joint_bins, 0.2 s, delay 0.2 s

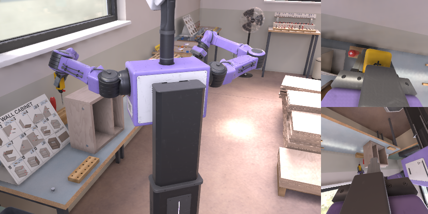R joints 113 76 77 101 106 103 -105, 455 -268 1176, -10 67 -73, -99 -16 -1, 0. L joints 109 47 56 65 57 80 -127, 672 488 1059, 30 42 -86, 81 -59 0, 46. Torso joints 829. Base. Camera -1077 370 1663, 87 -26 -42, -29 -96 1

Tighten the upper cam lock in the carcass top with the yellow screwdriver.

128 128 128 128 128 128 128 0 128 128 128 127 128 128 128 100 128 128 128 128
